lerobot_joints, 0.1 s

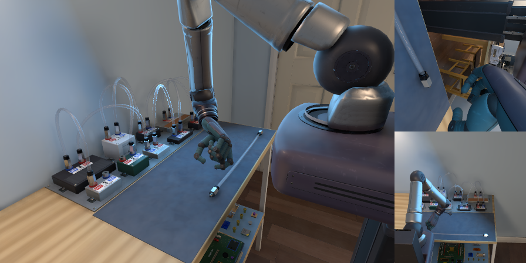R joints -1 60 -27 106 42 81 102, 342 -2 94, 8 76 -65, -99 -1 -14, 16, tips 17 25 106, 17 69 107, 7 44 74, -10 40 66, -21 39 59. Torso joints 754. Base. Camera 82 497 451, 46 -79 -40, -87 -49 -3
{"j1.pos": -1.0, "j2.pos": 60.0, "j3.pos": -27.1, "j4.pos": 105.5, "j5.pos": 41.8, "j6.pos": 80.8, "j7.pos": 102.4, "grip.pos": 17, "thumb_x.pos": 17.2, "thumb_y.pos": 25.3, "thumb_z.pos": 106.2, "index_x.pos": 17.2, "index_y.pos": 69.0, "index_z.pos": 107.4, "middle_x.pos": 6.5, "middle_y.pos": 43.6, "middle_z.pos": 74.2, "ring_x.pos": -9.8, "ring_y.pos": 40.0, "ring_z.pos": 66.2, "little_x.pos": -21.4, "little_y.pos": 38.9, "little_z.pos": 59.5, "t1.pos": 754.3, "forward.pos": 0.0, "left.pos": 0.0, "turn_left.pos": 0.0}

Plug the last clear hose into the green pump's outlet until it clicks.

{"j1.pos": -0.4, "j2.pos": 61.0, "j3.pos": -26.3, "j4.pos": 107.0, "j5.pos": 42.9, "j6.pos": 80.1, "j7.pos": 101.5, "grip.pos": 17, "thumb_x.pos": 17.0, "thumb_y.pos": 25.3, "thumb_z.pos": 106.8, "index_x.pos": 17.2, "index_y.pos": 69.0, "index_z.pos": 107.5, "middle_x.pos": 6.5, "middle_y.pos": 43.9, "middle_z.pos": 73.5, "ring_x.pos": -9.8, "ring_y.pos": 40.1, "ring_z.pos": 66.3, "little_x.pos": -21.0, "little_y.pos": 39.3, "little_z.pos": 59.1, "t1.pos": 754.4, "forward.pos": 0.0, "left.pos": 0.0, "turn_left.pos": 0.0}
